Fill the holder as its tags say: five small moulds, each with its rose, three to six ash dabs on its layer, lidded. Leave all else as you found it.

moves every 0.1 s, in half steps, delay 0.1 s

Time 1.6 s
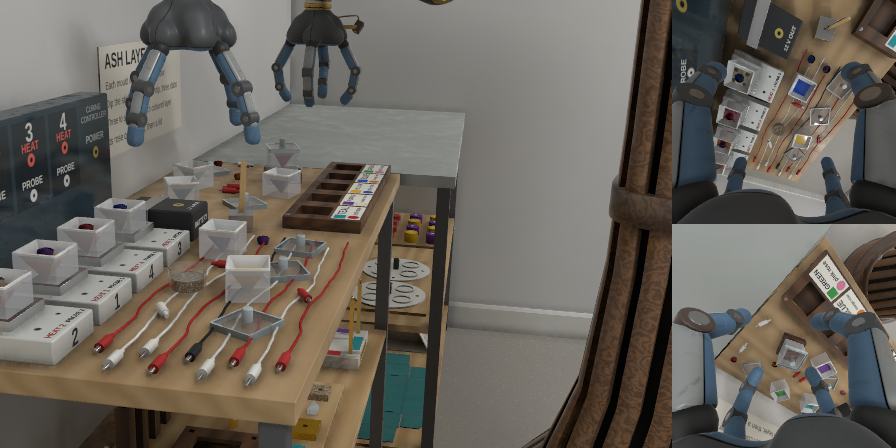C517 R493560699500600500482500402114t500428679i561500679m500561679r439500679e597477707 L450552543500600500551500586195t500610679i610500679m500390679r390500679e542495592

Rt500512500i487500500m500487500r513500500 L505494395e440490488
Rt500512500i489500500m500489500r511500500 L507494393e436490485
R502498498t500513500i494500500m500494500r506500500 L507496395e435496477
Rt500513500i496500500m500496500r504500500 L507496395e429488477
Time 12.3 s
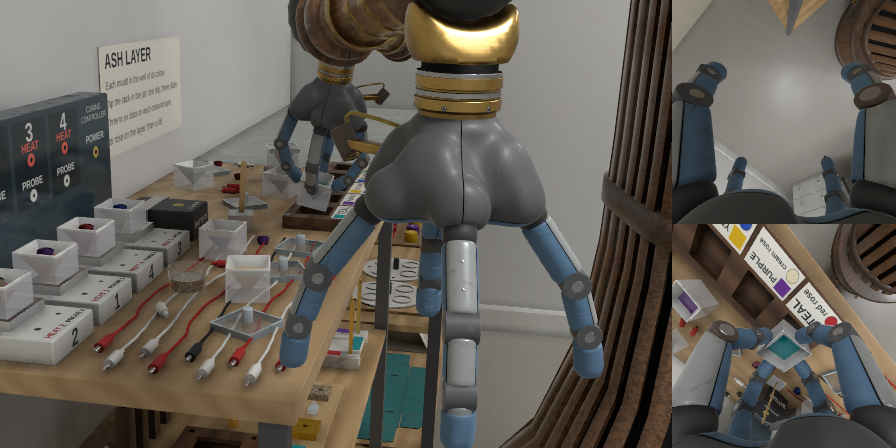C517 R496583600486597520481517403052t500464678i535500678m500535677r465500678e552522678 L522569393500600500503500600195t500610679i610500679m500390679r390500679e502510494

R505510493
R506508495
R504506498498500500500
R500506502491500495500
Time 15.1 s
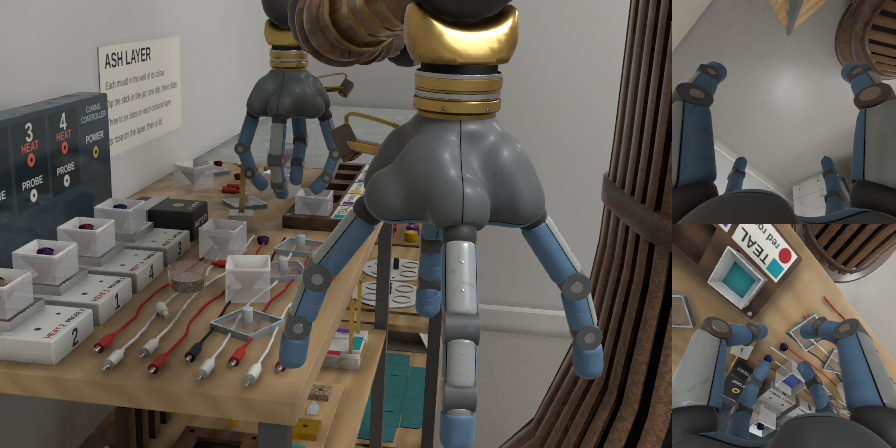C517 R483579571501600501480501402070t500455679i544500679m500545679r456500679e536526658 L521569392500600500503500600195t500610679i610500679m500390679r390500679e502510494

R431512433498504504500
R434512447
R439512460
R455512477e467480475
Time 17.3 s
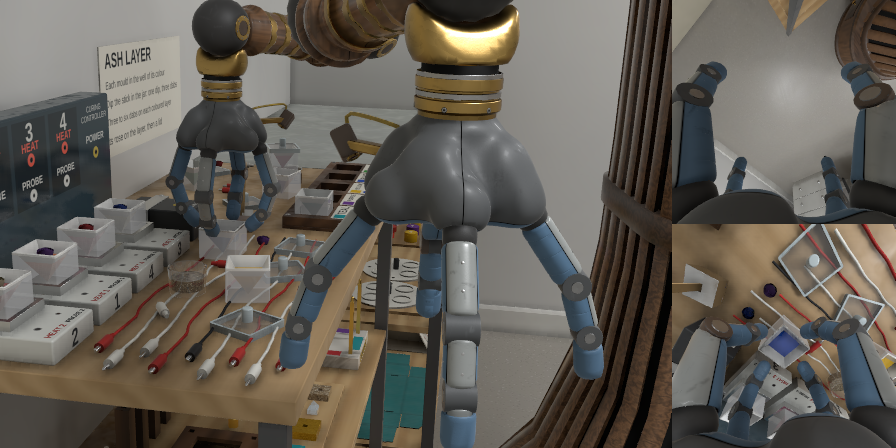C517 R461589552500600500478500402070t500455679i545500679m500545679r456500679e519521639 L522569392500600500503500600195t500610679i610500679m500390679r390500679e502510494

R500508502500500500500t500510500i489500500m500490500r511500500
R500502502t500511500i489500500m500489500
Rt500503499i495500498m500495498r505500498
Rt500503498i492500496m500493497r508500496
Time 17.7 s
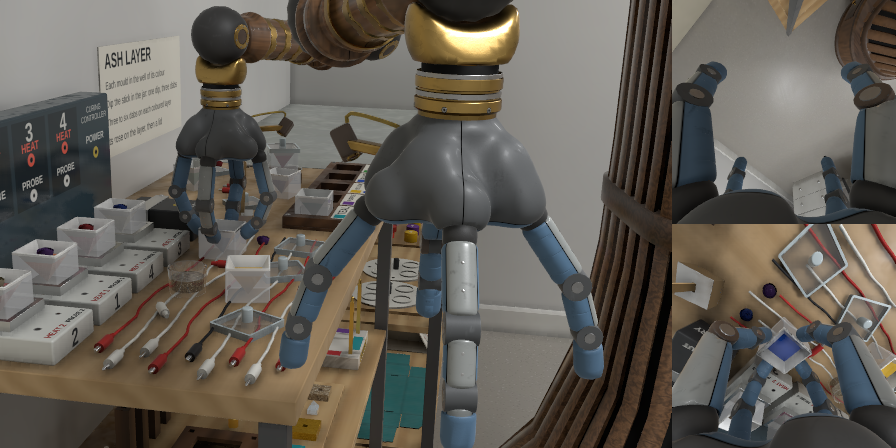C517 R461592552500600500479500402054t500463679i537500680m500537679r463500680e520521639 L522569392500600500503500600195t500610679i610500679m500390679r390500679e502510494

Rr509500496
R502498502t500504498r508500497
R504488502
R504470504r506500498
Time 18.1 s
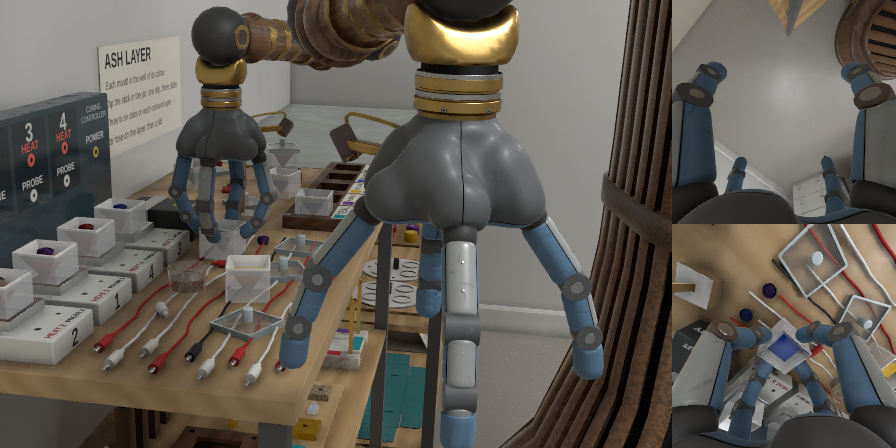C517 R461592552500600500478500402054t500463678i536500678m500537678r465499678e520521639 L521569392500600500503500600195t500610679i610500679m500390679r390500679e502510494

R509450513i494500498
R519434526498500502500e501490532
R533430545
R545438566498500502500
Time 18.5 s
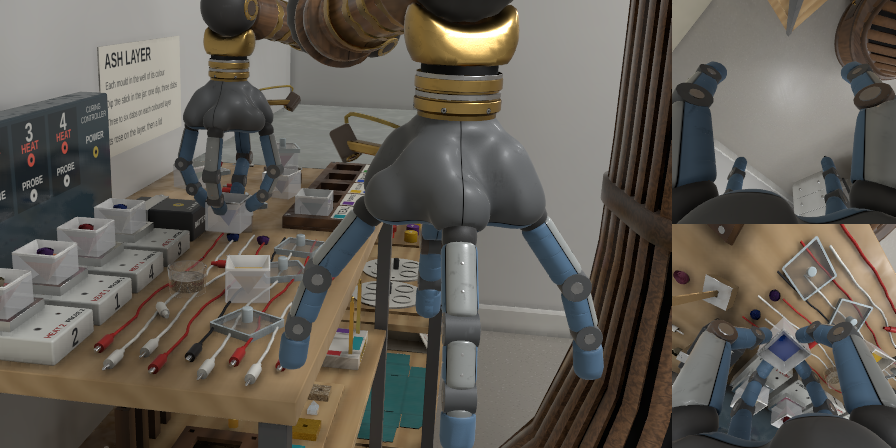C517 R463580556499600499478499402054t500463678i536500678m500536678r465499678e520520643 L521569392500600500503500600195t500610679i610500679m500390679r390500679e502510494

R552452577498498502500e546506572
R553464585498498502500e538484591
R552476591498500502500e546482596
R552486593498500502500e551476599
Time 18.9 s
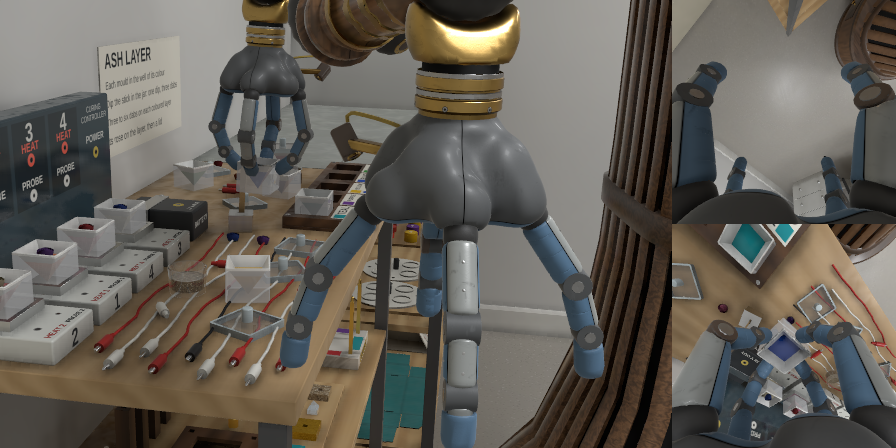C517 R474570573495600497479496402053t500463678i536500678m500536678r465499678e530520660 L522569392500600500503500600195t500610679i610500679m500390679r390500679e502510493

R552492595498498502500e553464603
R551496597498498502500e568468595
R549500597496500502500
R547502598496500502500
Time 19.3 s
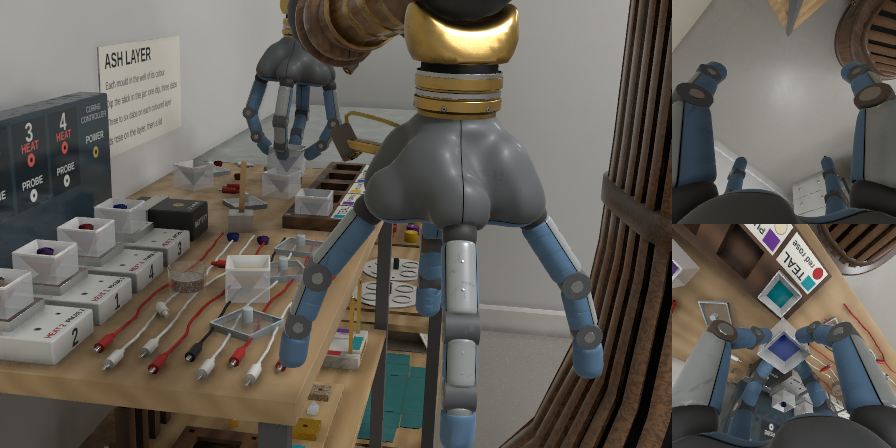C517 R485568594491599494480493402053t500463678i536500678m500536678r465499678e545515682 L521569393500600500503500600195t500610679i610500679m500390679r390500679e502510493

R545506598496498502500
R541508598496498504500
R539510598
R539512598498500502500
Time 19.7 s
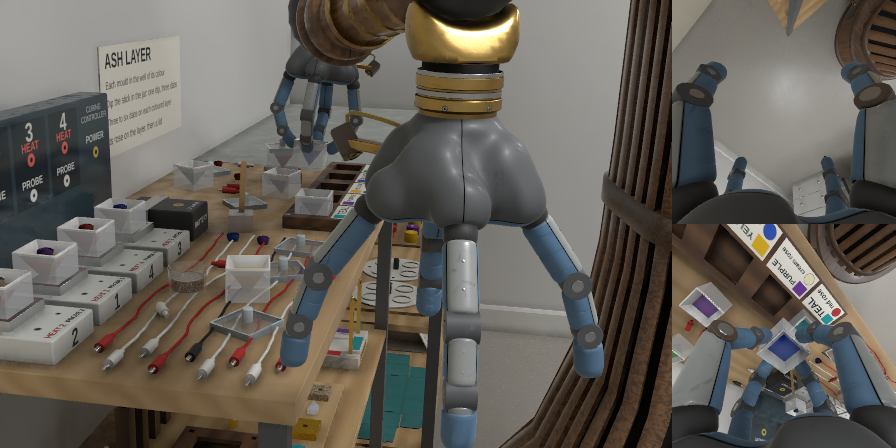C517 R494570616487599491481489402053t500463678i536500678m500536678r465499678e569509699 L522569393500600500503500600195t500610679i610500679m500390679r390500679e502510493

R536514597496498504500
R534514597496498504500
R531516599498500504500
R529518600498500504500e588462519
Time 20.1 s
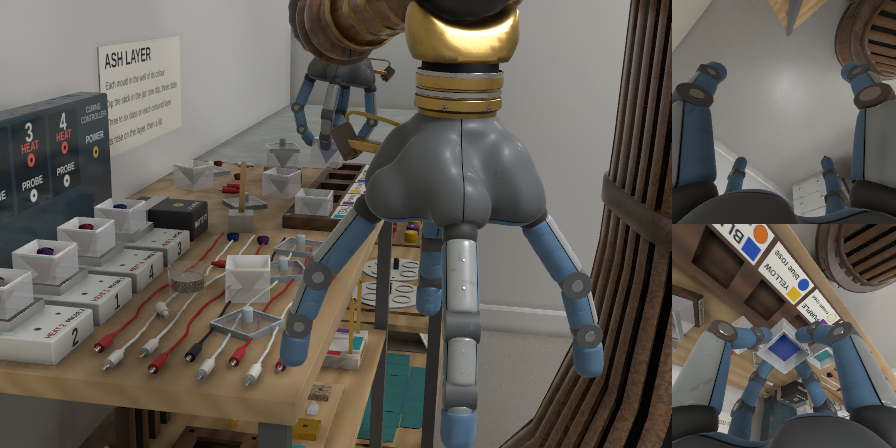C517 R502573638484598489483486403053t500463678i536500678m500536678r465499678e592499709 L522569393500600500503500600195t500610679i610500679m500390679r390500679e502510493

R526520598496500504500
R524520598e559440524
R522522590498500502500e522410540
R517520581e498402542
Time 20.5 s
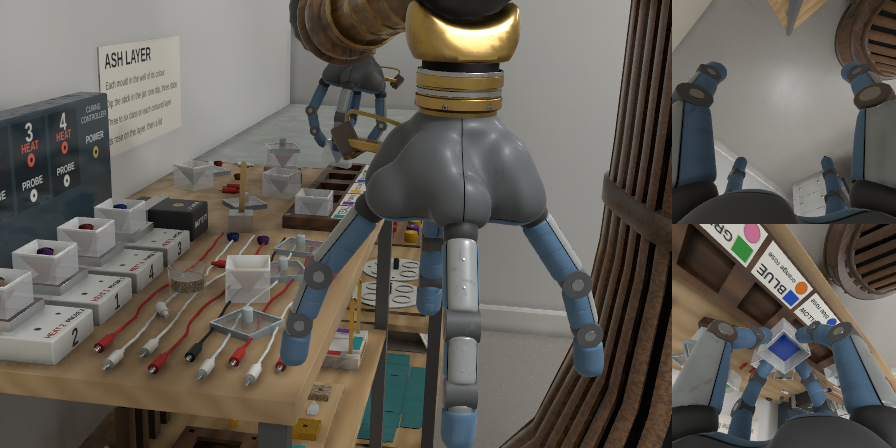C517 R507578659481597487483483403053t500463678i536500678m500536678r465499678e610489713 L522569393500600500503500600195t500610679i610500679m500390679r390500679e502510494

R511518561500500502500e489422531
R506516538e486454518
R504512518e489478509
Ri495499498
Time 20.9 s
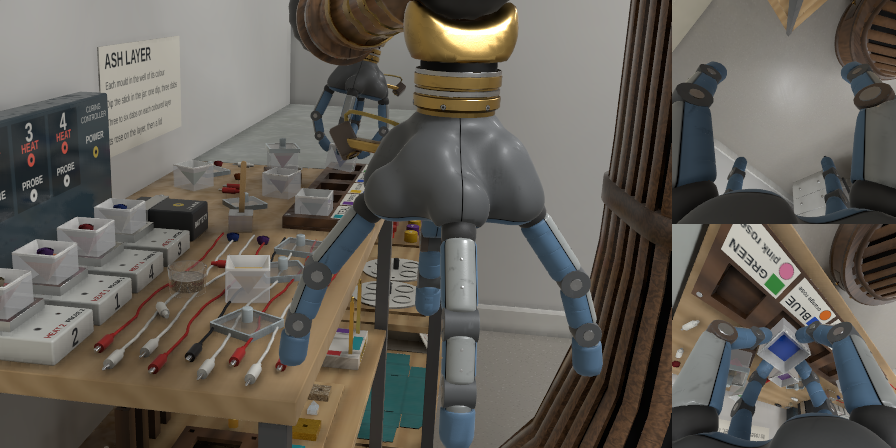C517 R509583672480597486483483403053t500463678i536500678m500536678r465499678e610472720 L521569393500600500503500600195t500610679i610500679m500390679r390500679e502510494

hold
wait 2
R502498498
R502498496
R501496494
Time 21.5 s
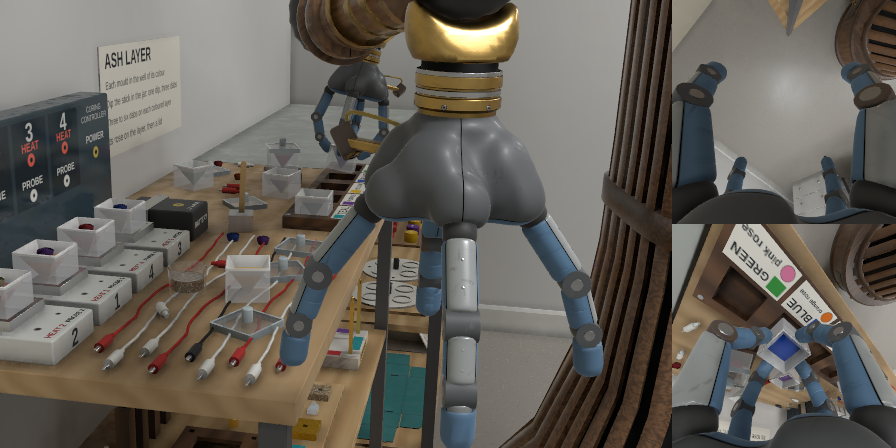C517 R509583672480597486483483403053t500463678i536499678m500536678r465499678e609471720 L522569393500600500503500600195t500610679i610500679m500390679r390500679e502510494

hold
R502498498
hold
hold
R500506498
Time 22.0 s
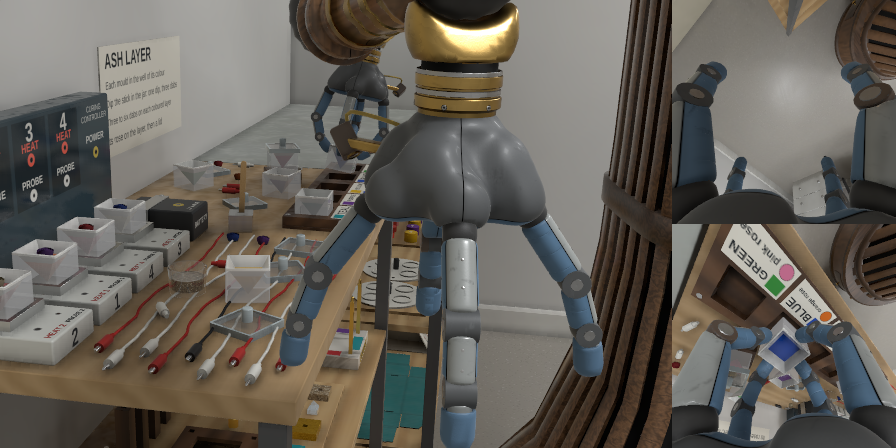C517 R509583671480597486483483403053t500463678i536499678m500536678r465499678e609471720 L522569393500600500503500600195t500610679i610500679m500390679r390500679e502510494

R500514498500498500500
R504514500e494500503
R508508503e488488505
R508506503m500495498r505499498e487482507
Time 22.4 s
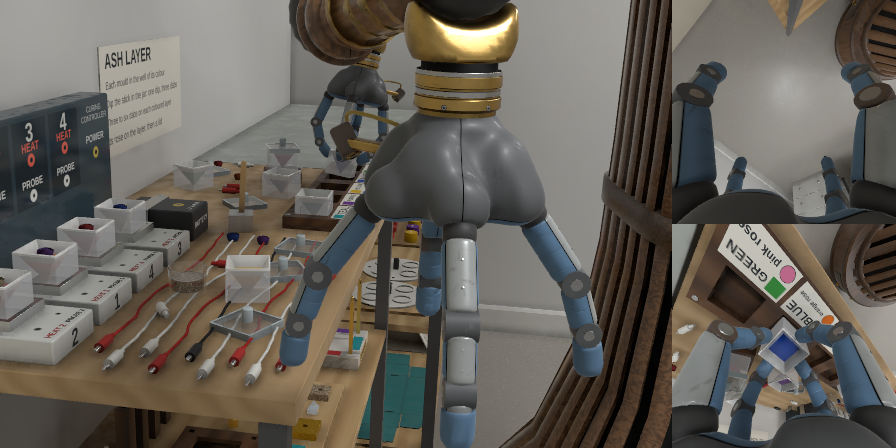C517 R509586671480597486484483403053t500463678i536499678m500536678r465499678e608472720 L521569393500600500503500600195t500610679i610500679m500390679r390500679e502510494

R506506501e483482508
R500506498503500494500e463488508
R496506496510500485500
R493508493514500480500t500503499i496499499
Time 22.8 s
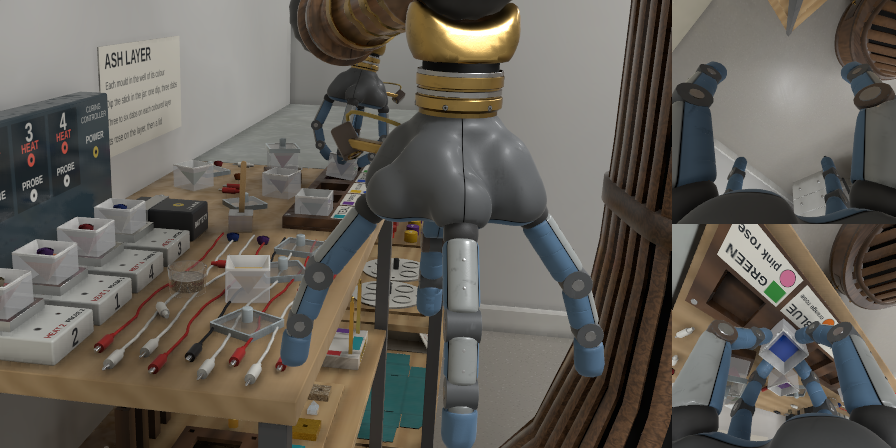C517 R509587672484598488484485402052t500464677i535500677m500535678r465499678e604468722 L522569393500600500503500600195t500610679i610500679m500390679r390500679e502510494

R491510491516500478500
R491510491514500482500e429514495
R493508493511500487500i497499499r505500498e453524491
R497502494t500501499i498500499m500498499r502500499e473518493
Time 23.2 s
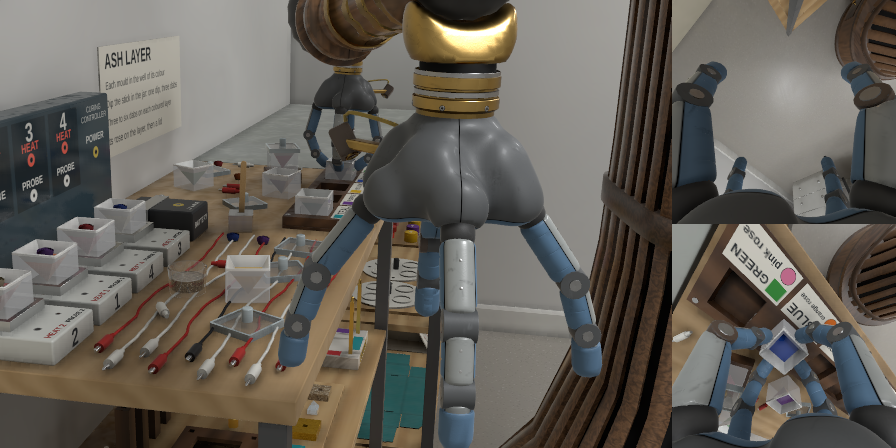C517 R507590671498600498482498402051t500464677i535499678m500535677r465499678e588470722 L521569393500600500503500600195t500610679i610500679m500390679r390500679e502510494

R502498496502500498500t500499500i500501500m500501500r499500500e488506497
R502496498i501500500m500502500r498500500e494502499
Rt500498500i502500500m500502500r498500500
Rm500502500r498500500
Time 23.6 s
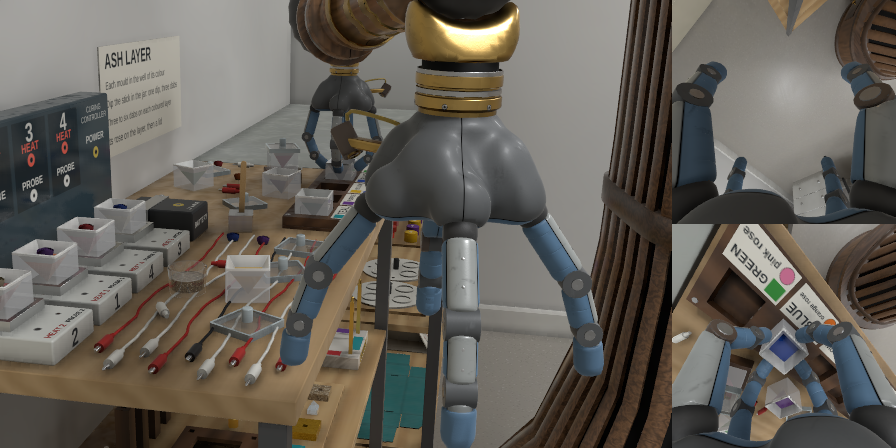C517 R507590670500600500482500402054t500463677i536500678m500537678r464499678e585472721 L522569393500600500503500600195t500610679i610500679m500390679r390500679e502510494

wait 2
Rt500501500
hold
R502492498t500498500i503500500m500503500r497500500
R502476498
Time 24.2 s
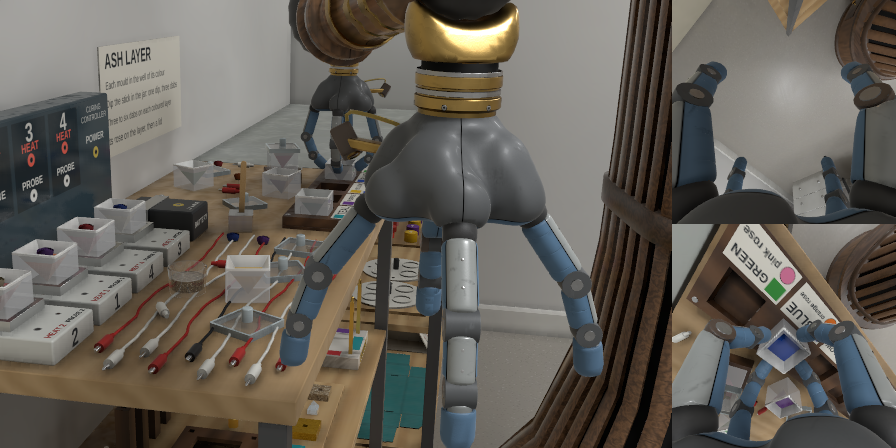C517 R507590670500600500482500402057t500462677i538500678m500538678r462499678e585472721 L522569393500600500503500600195t500610679i610500679m500390679r390500679e502510494

R498458498t500497500i504500500m500503500r496500500
R488442499500502500500t500497501i504500501m500503501r496501501
R473436495500506500500t500497501m500503501
R449442493500510500500t500497501i503500501m500503501r497501501
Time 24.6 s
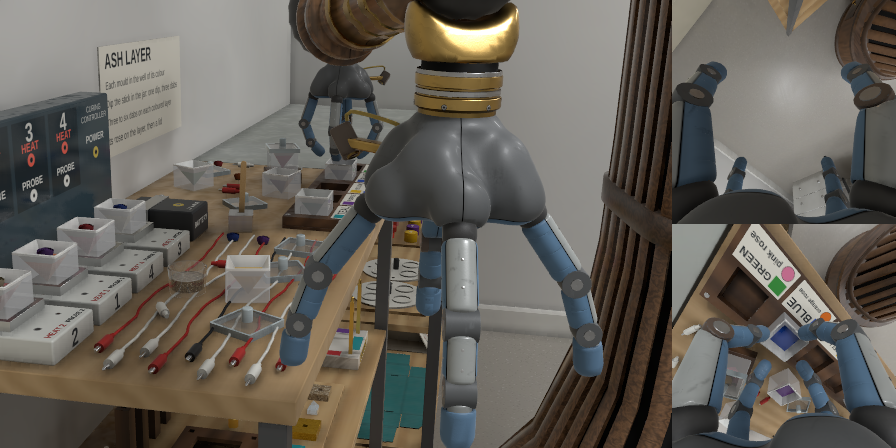C517 R506582670500600500482500402063t500459678i542500678m500541678r458499678e585467723 L522569393500600500503500600195t500610679i610500679m500390679r390500679e502510494

R426456488500512500500
R412472487500514500500
R406486486500516500500
R404498488500518500500e411518473
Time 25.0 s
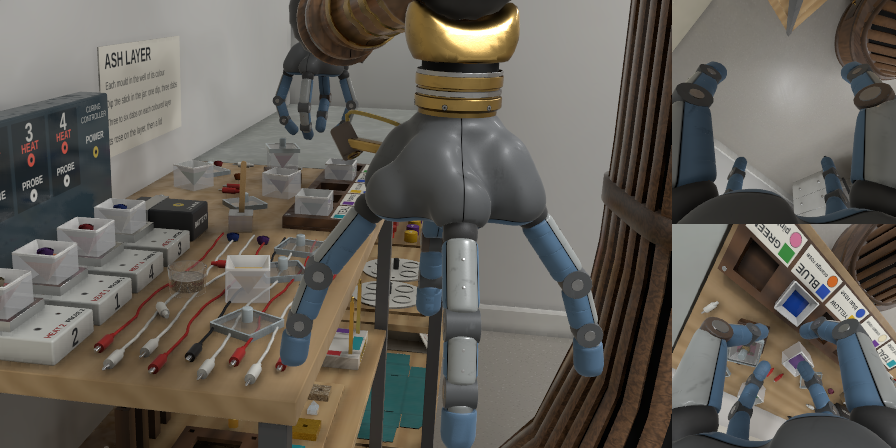C517 R490572668500600500473500404068t500456679i544500679m500544679r456500679e573465722 L522569393500600500503500600195t500610679i610500679m500390679r390500679e502510494

R404504488500518500500e412514471
R404508486500518502500
R406514486500518502500
R406518488502518502500
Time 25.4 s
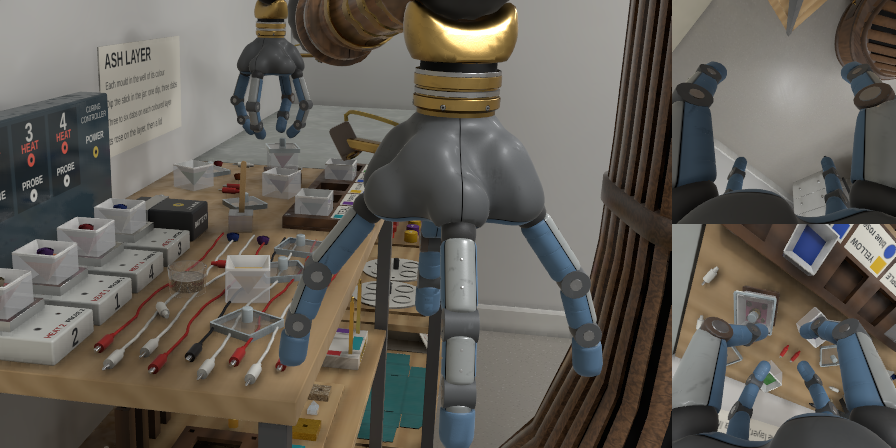C517 R468573666501600499460499409069t500456679i544500679m500544679r456500679e554469715 L521569393500600500503500600195t500610679i610500679m500390679r390500679e502510494

R406522488502516502500e421522452
R408524488500516504500e420520448
R414526489500514504500e428520447
R425524492502510504500
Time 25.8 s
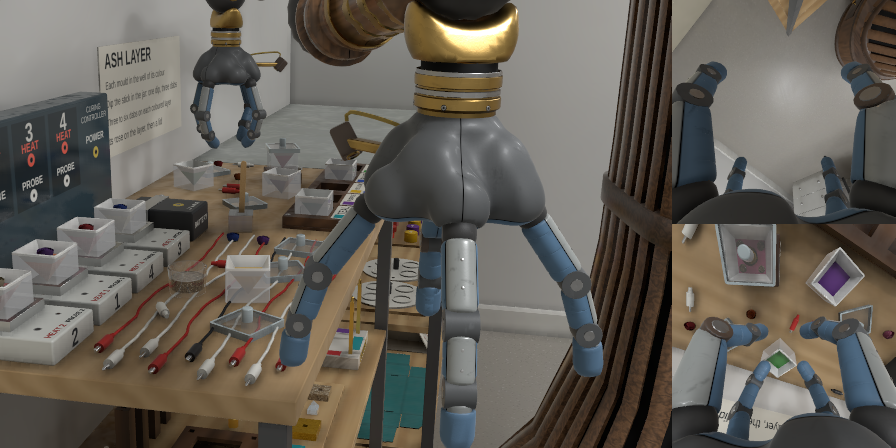C517 R447578663501600499448500415069t500456679i544500679m500544679r456500679e537474705 L521569393500600500503500600195t500610679i610500679m500390679r390500679e502510494

R443522494502506502500
R463520494500504502500
R482514498
R494504501
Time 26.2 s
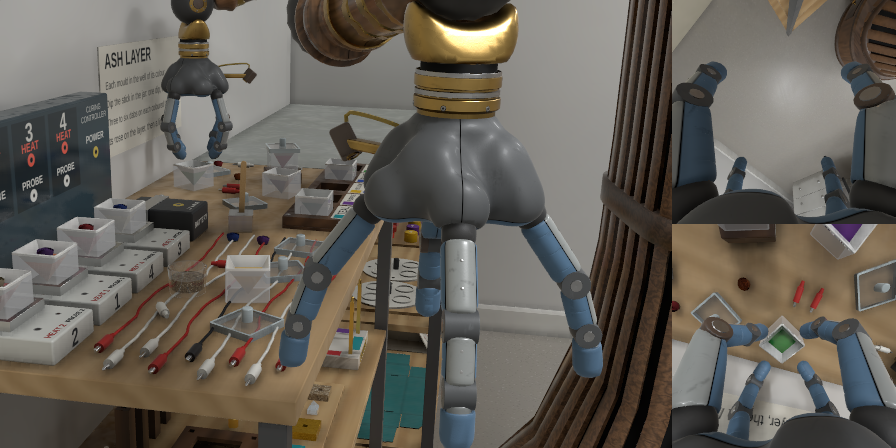C517 R433584662501600499443500418069t500456679i544500679m500544679r456500679e526478696 L521569393500600500503500600195t500610679i610500679m500390679r390500679e502510494

hold
hold
hold
hold
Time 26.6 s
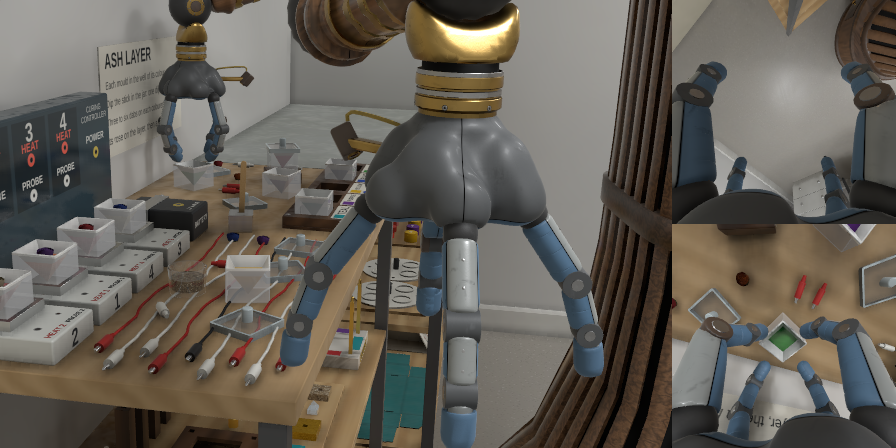C517 R432584662500600499443500418069t500456679i544500679m500544679r456500679e525479695 L522569393500600500503500600195t500610679i610500679m500390679r390500679e502510493

hold
R502498500
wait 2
R502512502502502500500
R502528502
R502530500
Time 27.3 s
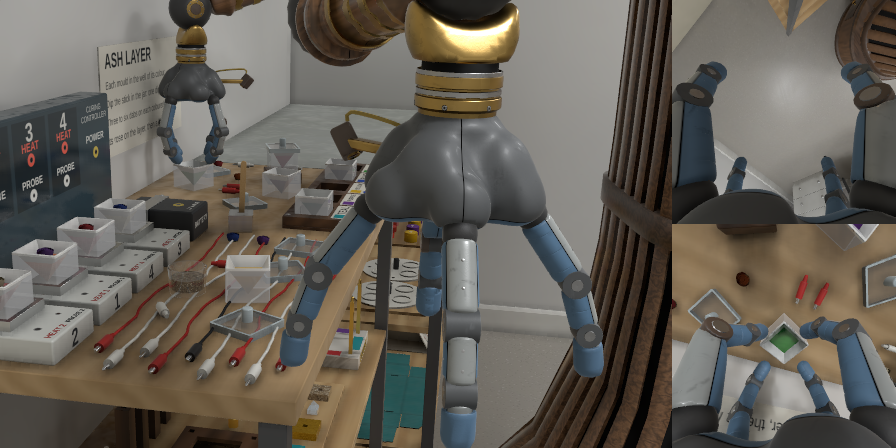C517 R432587662500600500442500418069t500456679i544500679m500544679r456500679e525479695 L522569393500600500503500600195t500610679i610500679m500390679r390500679e502510493

R502524500500500502500t500502500i497500500m500498500r503500500
R502514500t500508500i491500500m500492500r509500500
Rt500506500i495500500m500495500r505500500
Rt500503499i494500498m500494498r506500498
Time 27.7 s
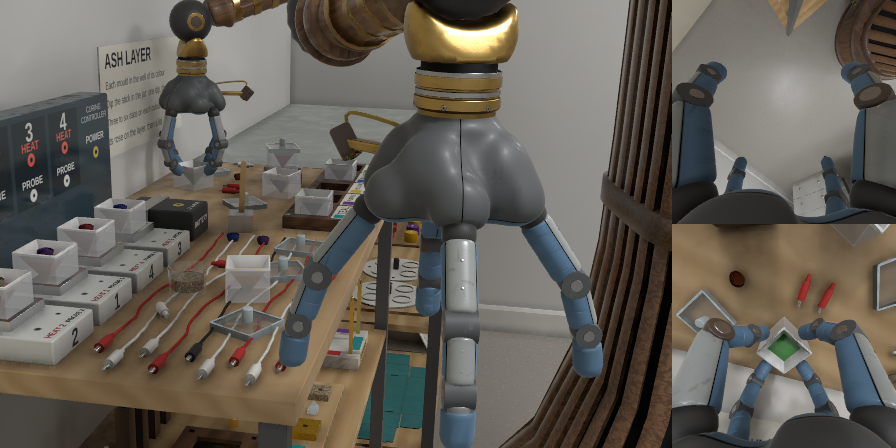C517 R432592662500600500442500418060t500460679i540500679m500540679r460500679e525483693 L521569393500600500503500600195t500610679i610500679m500390679r390500679e502510493

Rt500501500i498500500m500498500r503500500
Rt500504500i495500500m500496500r505500500
Rt500503501i501501501m500502501r499500501
R502498500t500499500i498501499m500499500r502500499
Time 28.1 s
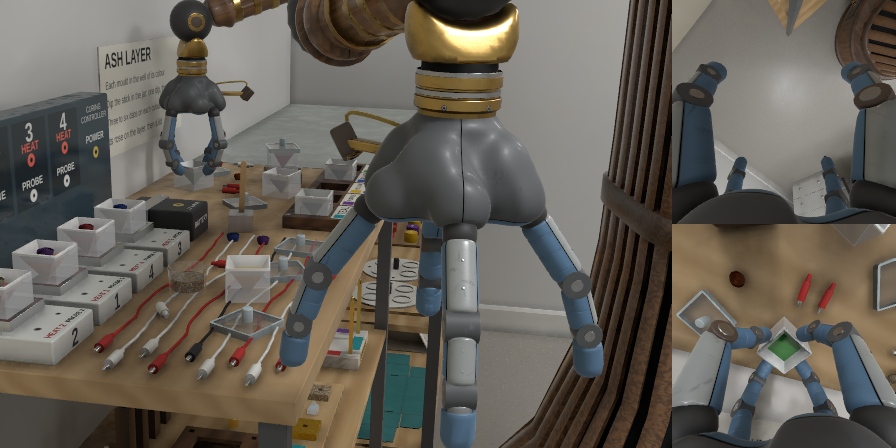C517 R432591662500600500442500418055t500463679i537500679m500538679r463500680e525483693 L522569393500600500503500600195t500610679i610500679m500390679r390500679e502510493

Rt500502498i494500497m500494497r507500497
Rt500505497i489500496m500489496r511500496
Ri491500497m500491497
hold
Rm500493498r508501497e489494495
R504482500
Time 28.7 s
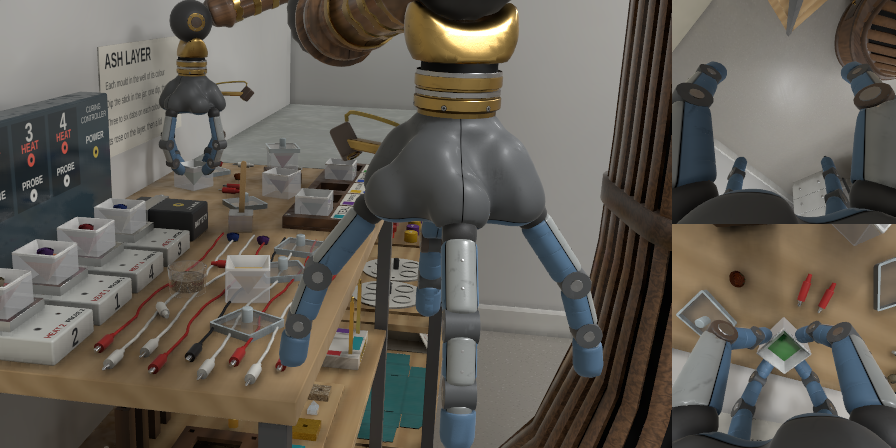C517 R432592662500600500442500418054t500463678i536500678m500537678r465500679e525483693 L521569393500600500503500600195t500610679i610500679m500390679r390500679e502510493

R508462501
R523440508500496502500
R540426516498494504500
R561426526496492504500e558462558
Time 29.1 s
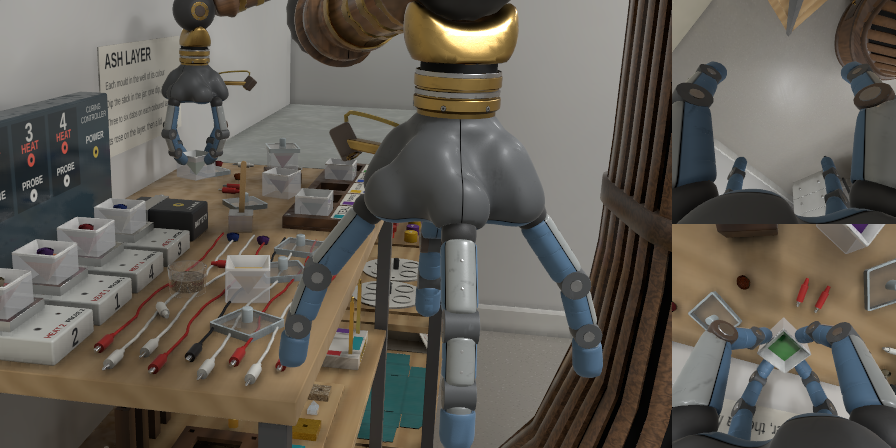C517 R434584663499600500443500418053t500464678i535500678m500537678r465500678e528478697 L521569393500600500503500600195t500610679i610500679m500390679r390500679e502510493

R578436530496488504500e573464561
R586448533496486504500e587472557
R592458534496486504500e594478552
R595466538497486506500e602480548
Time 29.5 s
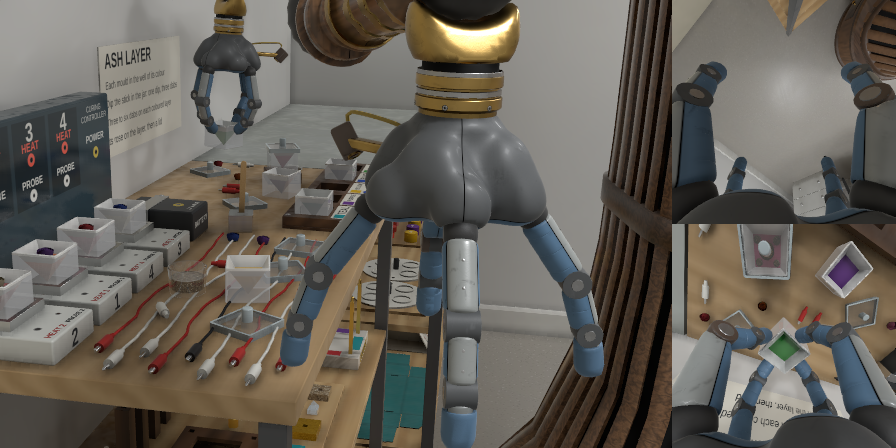C517 R449570669494600498450496413053t500464678i535500678m500536678r465500678e546470711 L522569393500600500503500600195t500610679i610500679m500390679r390500679e502510493

R597474538495486507500e607482541
R599480538495484507500
R601488538497484506500
R601494540497484506500
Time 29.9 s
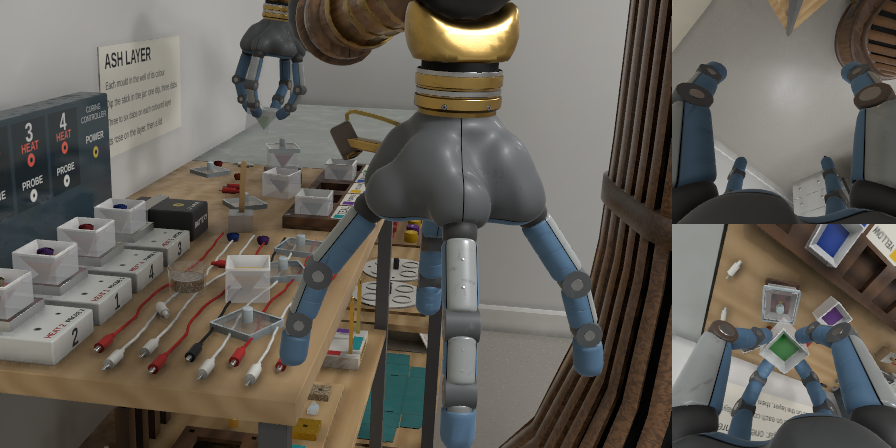C517 R470564678489599495461491408052t500464678i535500678m500536678r466500678e571466721 L522569393500600500503500600195t500610679i610500679m500390679r390500679e502510493

R601500538496484504500e612486512
R597508538497486506500e609486505
R596518536497488506500
R592532534496488504500t500503499i494501497m500493497r507499497e590484495
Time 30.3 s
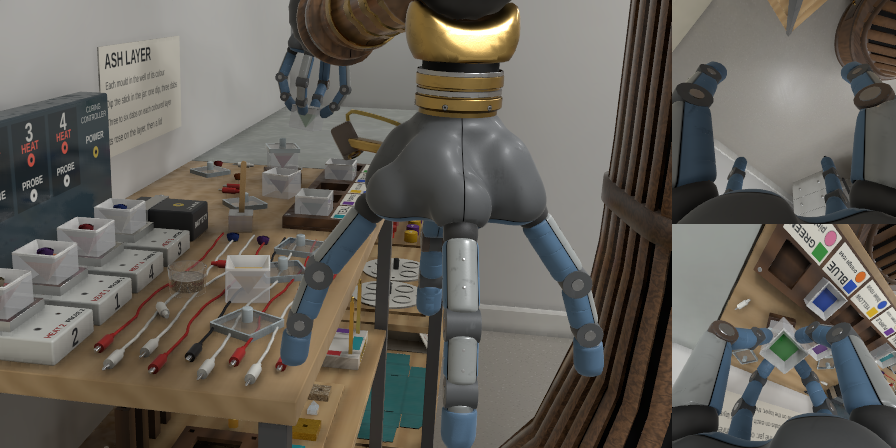C517 R492565686484598491473487405052t500464678i535500678m500536678r466500678e598463724 L522569393500600500503500600195t500610679i610500679m500390679r390500679e502510493

R584544531496488504500e555450502
R565552525498490504500e521448506
R544558517498494502500e508486501
R523550510498496500500e506516497
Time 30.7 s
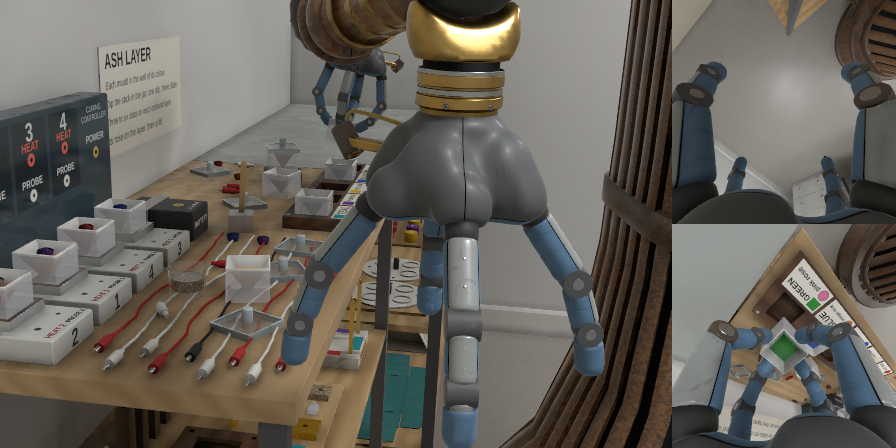C517 R511576694480597487482483403051t500464678i534500678m500535678r466499678e613456723 L522569393500600500503500600195t500610679i610500679m500390679r390500679e502510494

R510534503500498500500
R506516499
R502502498
hold
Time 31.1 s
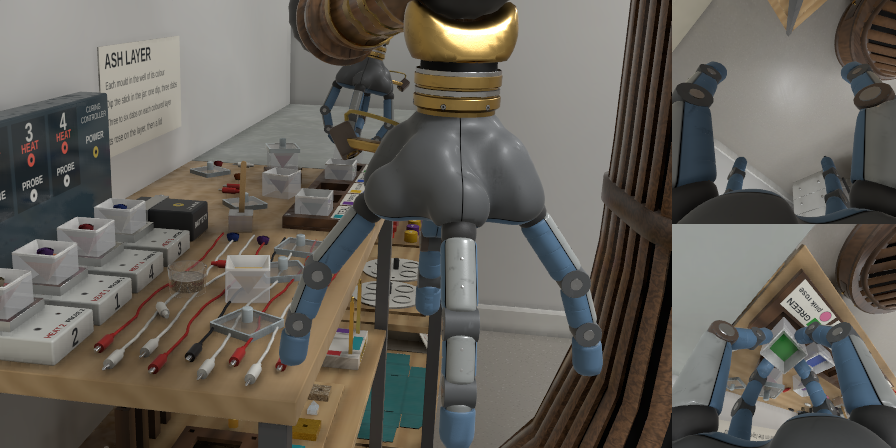C517 R513583695480597486484483403051t500464678i534500677m500535677r466499678e614459723 L521569393500600500503500600195t500610679i610500679m500390679r390500679e502510494

Ri494501498m500495498r506501498
hold
hold
R500508498
R500516498500500502500
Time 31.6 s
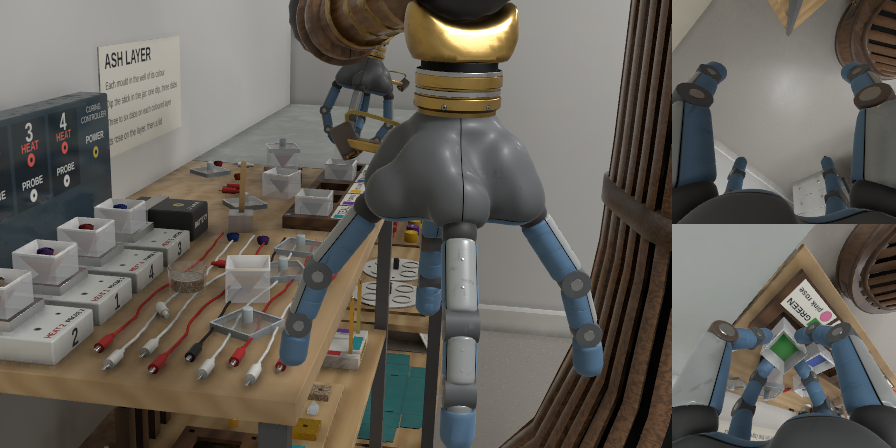C517 R513583695480597486484483403051t500464678i534500678m500535677r466499678e614459723 L522569393500600500503500600195t500610679i610500679m500390679r390500679e502510494

R504512500i495500498
R510506503
R510506503
R506506499502500498500
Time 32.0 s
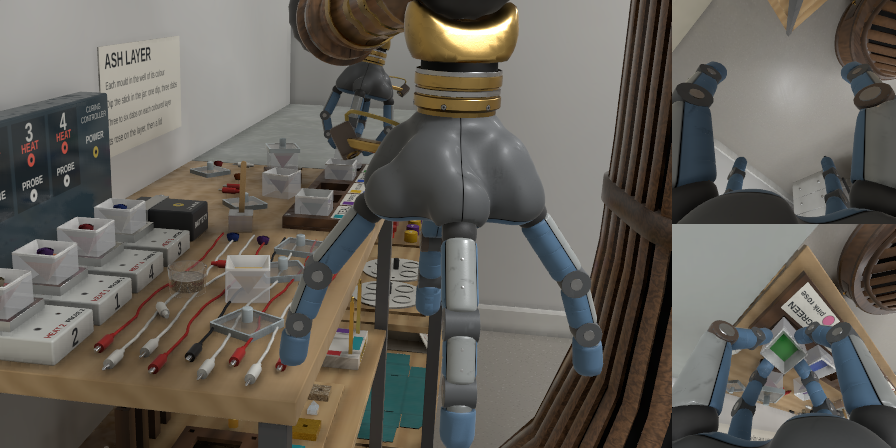C517 R513586695480597486484483403051t500464678i534500678m500535677r466499678e614461722 L521569393500600500503500600195t500610679i610500679m500390679r390500679e502510494

R500506496507500491500
R495508494512500483500
R491510493514500478500
R491510491514500478500
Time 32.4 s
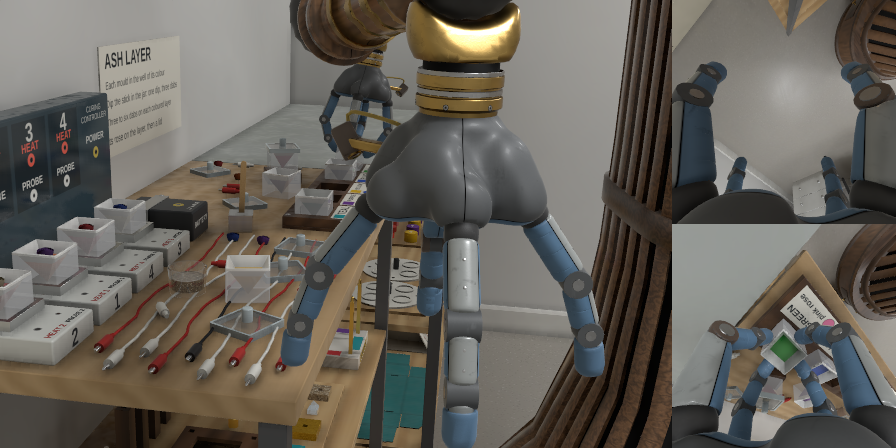C517 R513588695486599491483488402051t500465677i534500677m500535678r466500678e608462723 L522569393500600500503500600195t500610679i610500679m500390679r390500679e502510494

R491508491512500483500
R493506493511500489500i496500499m500496498r505500498
R497500494t500501500i499500500m500499500r502500500
Rt500499500i501500500m500501500r499500500
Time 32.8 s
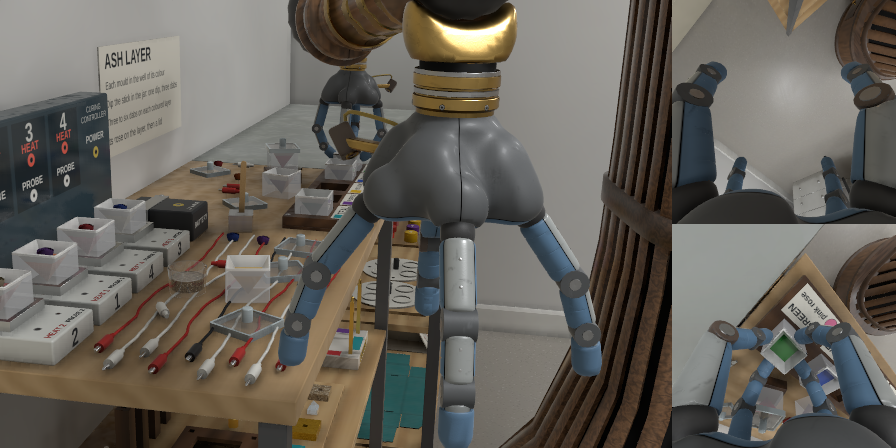C517 R511590694499600500482499402051t500465677i534500677m500535677r466500678e594462724 L521569393500600500503500600195t500610679i610500679m500390679r390500679e502510494

Rt500499500i501500500m500501500r498500500
Rt500498500i502500500m500502500r498500500
Rt500497500i502500500m500503500r497500500
hold
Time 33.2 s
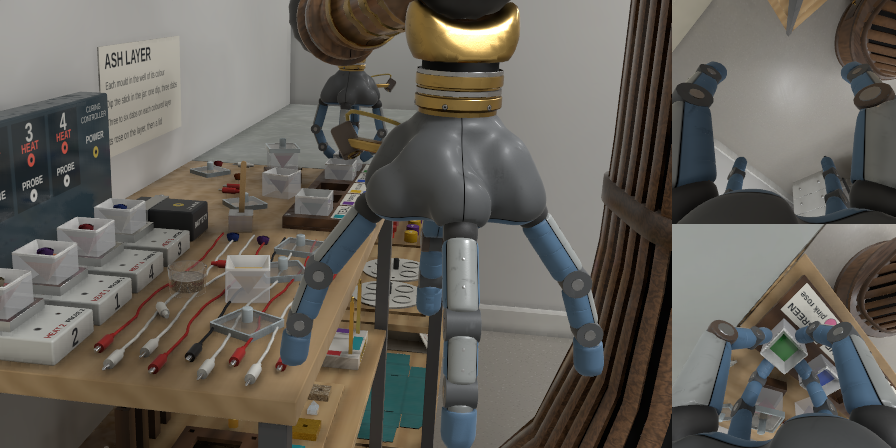C517 R511590694499600500482500402054t500463678i536500678m500537678r464500678e594462724 L522569393500600500503500600195t500610679i610500679m500390679r390500679e502510494

Rm500501500
R502494498i502500500m500501500r499500500
R504480498t500497500i505500500m500504500r495500500
R502464496
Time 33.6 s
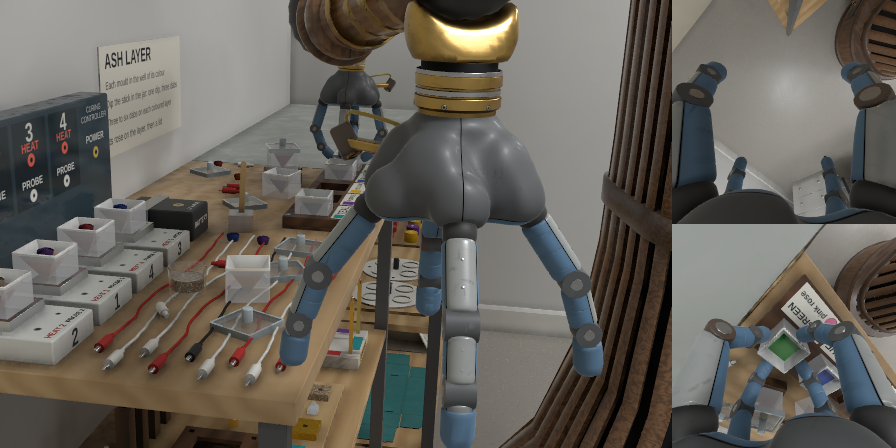C517 R511590694499600500482500402059t500461678i538500678m500539678r462500678e594462724 L522569393500600500503500600195t500610679i610500679m500390679r390500679e502510494

R495452488t500496501i505500501m500504501r495500501
R483446476500502498500t500497501m500503501r497500500
R467454455500506498500r498500500
R455466436500508500500i502500500e441500498
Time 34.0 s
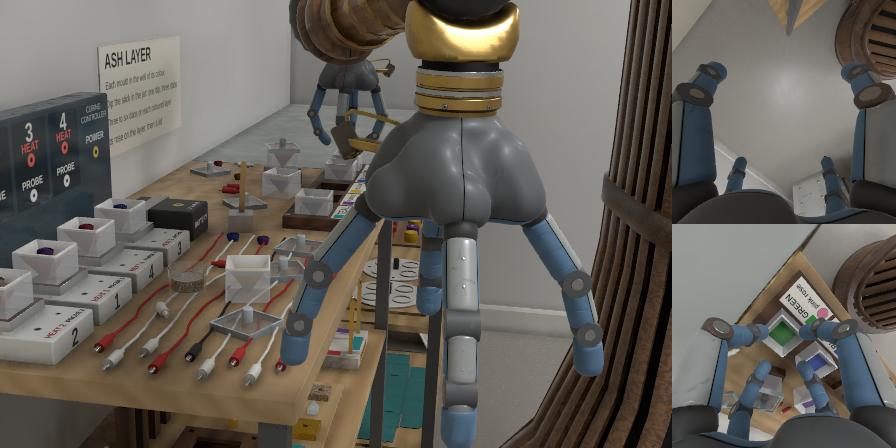C517 R509580691500600500481500402067t500457679i543500679m500543678r457500679e593457725 L522569393500600500503500600195t500610679i610500679m500390679r390500679e502510494

R448482427500510500500t500499500i501500500r499500500
R441494422500512500500
R441506420500512500500
R443510420500512500500
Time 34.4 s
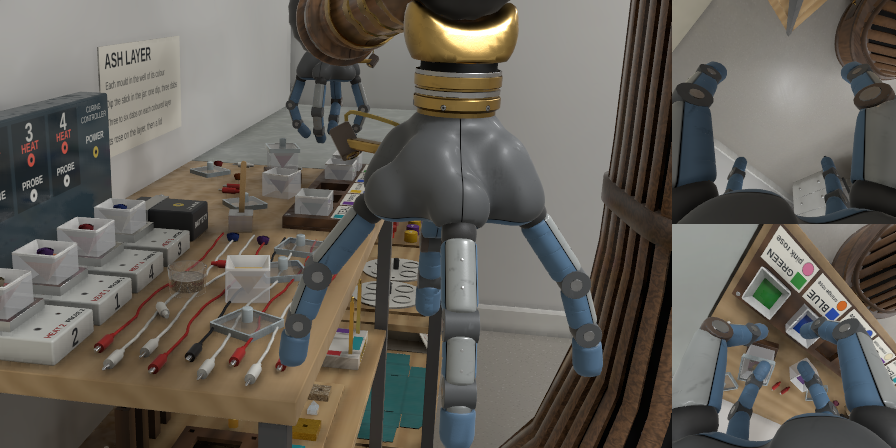C517 R498576676500600500474500404069t500455679i544500679m500544679r456500679e579460724 L521569393500600500503500600195t500610679i610500679m500390679r390500679e502510494

R445516421500514500500
R446520423500512502500
R453520433500508502500e430536467
R462520446498506502500e443528470
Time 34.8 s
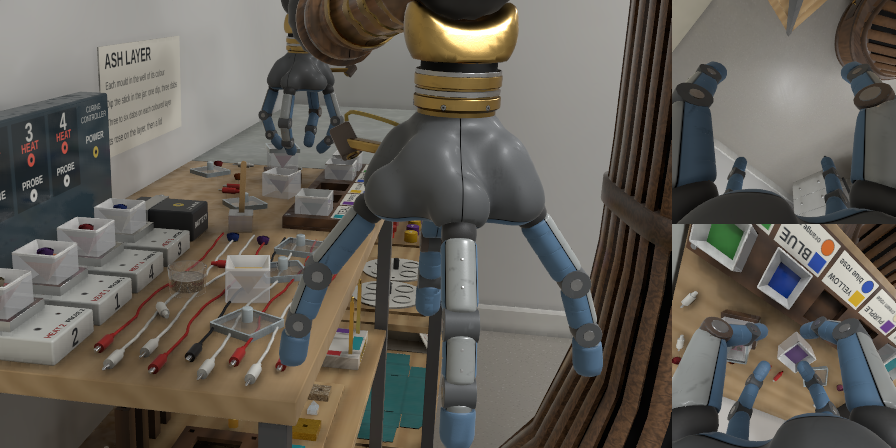C517 R484580659500600501464501407069t500455679i544500679m500544679r456500679e561470717 L521569393500600500503500600195t500610679i610500679m500390679r390500679e502510494

R474518463498504502500
R486514477500502502500
R495506490
R502502496
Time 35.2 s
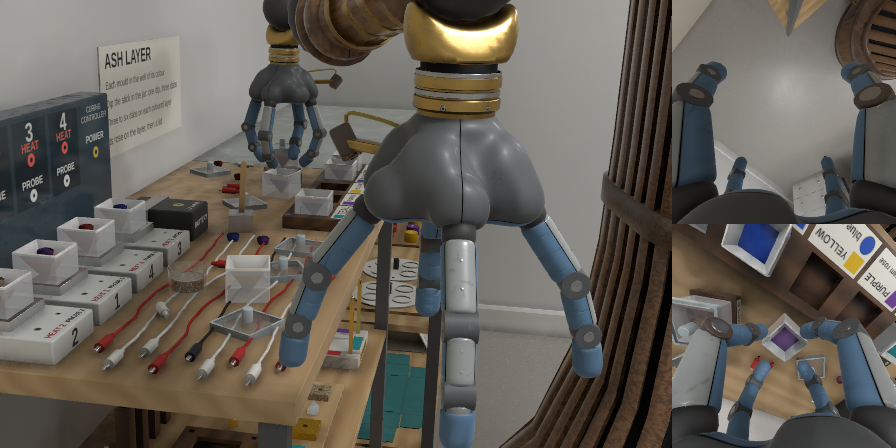C517 R478584650500600500461500408069t500455679i544500679m500544679r456500679e552475713 L521569393500600500503500600195t500610679i610500679m500390679r390500679e502510494

hold
hold
R500512500
R500526500
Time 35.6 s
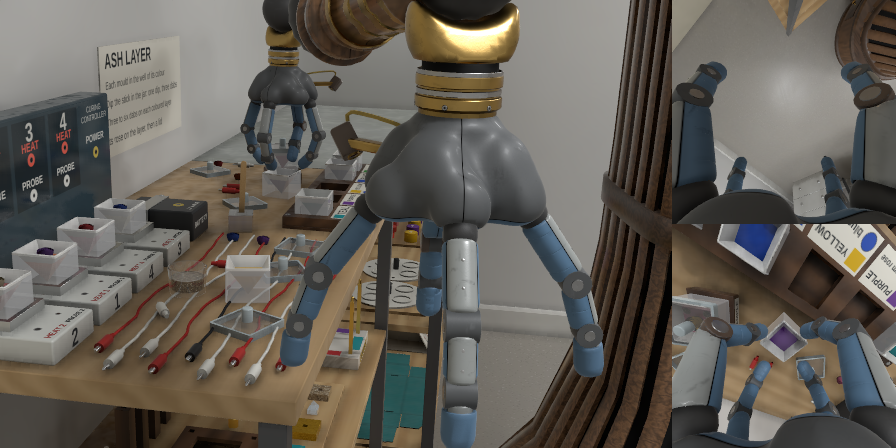C517 R478584650500600500461500408069t500455679i544500679m500544679r456500679e552475712 L522569393500600500503500600195t500610679i610500679m500390679r390500679e502510494

R502528500
R502524500500500500500t500502500i497500500m500498500r502500500
R502514498t500508500i492500500m500492500r508500500
R502504500t500509500i492500500
